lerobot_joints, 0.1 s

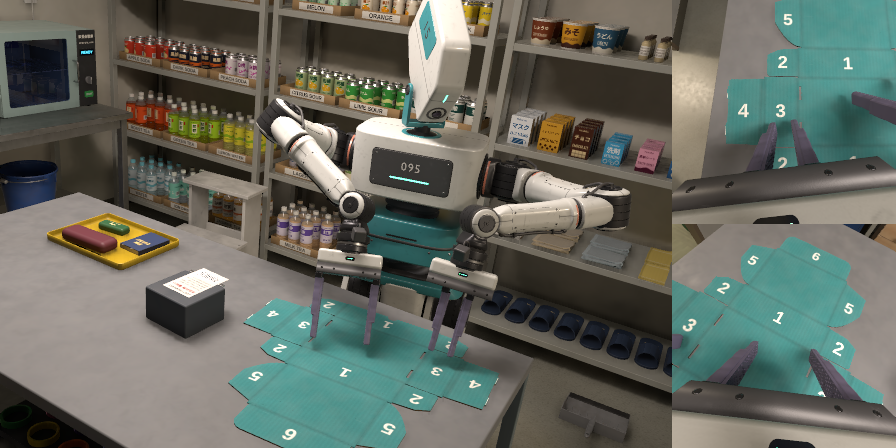R joints 115 10 -122 87 -91 50 66, 595 -3 34, 48 12 -87, 24 -97 0, 95. L joints 103 46 -102 103 -97 71 61, 544 193 37, 34 -7 -94, 2 -100 8, 27. Torso joints 308. Base. Camera 1672 304 718, -89 -28 -37, -34 94 9
{"right_j1.pos": 114.7, "right_j2.pos": 9.5, "right_j3.pos": -122.4, "right_j4.pos": 86.9, "right_j5.pos": -91.3, "right_j6.pos": 50.2, "right_j7.pos": 66.2, "right_grip.pos": 74, "left_j1.pos": 103.0, "left_j2.pos": 45.7, "left_j3.pos": -102.0, "left_j4.pos": 103.4, "left_j5.pos": -96.7, "left_j6.pos": 71.4, "left_j7.pos": 61.3, "left_grip.pos": 21, "t1.pos": 308.3, "forward.pos": 0.0, "left.pos": 0.0, "turn_left.pos": 0.0}

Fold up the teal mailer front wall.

{"right_j1.pos": 115.7, "right_j2.pos": 7.0, "right_j3.pos": -124.9, "right_j4.pos": 88.6, "right_j5.pos": -96.3, "right_j6.pos": 50.7, "right_j7.pos": 78.9, "right_grip.pos": 74, "left_j1.pos": 101.7, "left_j2.pos": 45.3, "left_j3.pos": -99.4, "left_j4.pos": 105.9, "left_j5.pos": -90.1, "left_j6.pos": 71.5, "left_j7.pos": 60.5, "left_grip.pos": 16, "t1.pos": 308.8, "forward.pos": 0.3, "left.pos": 0.1, "turn_left.pos": 0.0}
